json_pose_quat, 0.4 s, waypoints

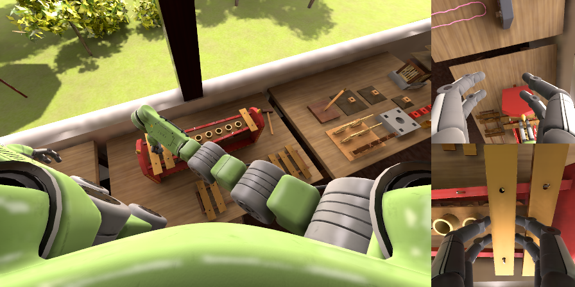R 442 263 205, 0 0 -100, -38 93 0, 36, tips 18 -26 146, 18 26 146, -18 26 146, -18 -26 146. L 260 601 386, 0 0 -100, 99 15 0, 64, tips 18 40 147, 18 -39 146, -18 -39 146, -18 40 146. Base. Head 0 63. Camera 97 4 928, 45 0 -89, 0 -100 0
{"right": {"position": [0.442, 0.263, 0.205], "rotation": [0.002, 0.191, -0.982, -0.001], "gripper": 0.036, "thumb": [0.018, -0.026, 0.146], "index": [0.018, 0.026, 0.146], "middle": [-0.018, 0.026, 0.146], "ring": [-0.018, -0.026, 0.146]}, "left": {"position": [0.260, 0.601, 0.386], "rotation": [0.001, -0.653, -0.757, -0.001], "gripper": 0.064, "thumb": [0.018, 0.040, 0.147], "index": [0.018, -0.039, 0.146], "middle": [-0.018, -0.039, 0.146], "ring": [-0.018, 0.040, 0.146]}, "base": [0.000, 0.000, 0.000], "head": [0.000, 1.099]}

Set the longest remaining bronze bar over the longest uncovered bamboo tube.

{"right": {"position": [0.442, 0.263, 0.211], "rotation": [0.000, 0.187, -0.982, -0.001], "gripper": 0.040, "thumb": [0.018, -0.027, 0.146], "index": [0.018, 0.029, 0.146], "middle": [-0.018, 0.029, 0.146], "ring": [-0.018, -0.027, 0.146]}, "left": {"thumb": [0.018, 0.041, 0.147], "index": [0.018, -0.040, 0.147], "middle": [-0.018, -0.040, 0.147], "ring": [-0.018, 0.040, 0.147]}}
